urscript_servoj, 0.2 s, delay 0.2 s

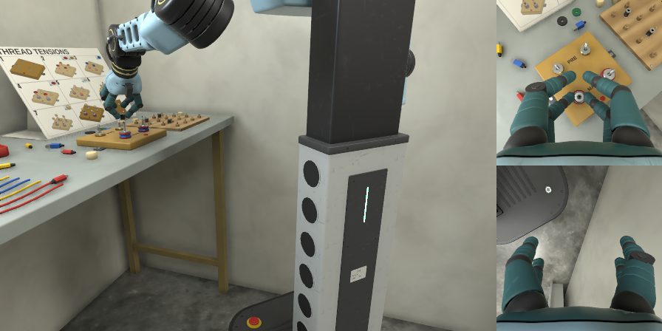R joints -12 5 -12 25 -50 -1 88, 134 -260 528, 22 -1 -98, 88 -42 20, 112, tips 19 -66 131, 19 66 131, -19 66 131, -19 -66 131. L joints -53 19 33 131 37 -48 89, 318 429 939, 63 10 -77, 16 -99 0, 8, tips 19 12 131, 19 -12 131, -19 -13 131, -19 13 132. Torso joints 829. Base. Camera -653 503 1076, 86 -40 -31, -42 -91 -1
servoj([-0.2023, 0.0881, -0.2084, 0.4445, -0.8749, -0.0237, 1.5369]) # right
rq_move(0) # right
set_thumb([0.019, -0.066, 0.131]) # right
set_index([0.019, 0.066, 0.131]) # right
set_middle([-0.019, 0.066, 0.131]) # right
set_ring([-0.019, -0.066, 0.131]) # right
servoj([-0.9180, 0.3271, 0.5686, 2.2951, 0.6442, -0.8320, 1.5523]) # left
rq_move(236) # left
set_thumb([0.019, 0.012, 0.131]) # left
set_index([0.019, -0.012, 0.131]) # left
set_middle([-0.019, -0.013, 0.131]) # left
set_ring([-0.019, 0.013, 0.132]) # left
set_torso([0.829])
set_base([0.000, 0.000, 0.0000])

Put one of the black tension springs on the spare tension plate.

servoj([-0.9150, 0.3265, 0.5627, 2.2844, 0.6423, -0.8238, 1.5479]) # left
rq_move(235) # left
set_middle([-0.019, -0.006, 0.129]) # left
set_ring([-0.019, 0.005, 0.128]) # left
set_base([0.000, 0.000, -0.0003])
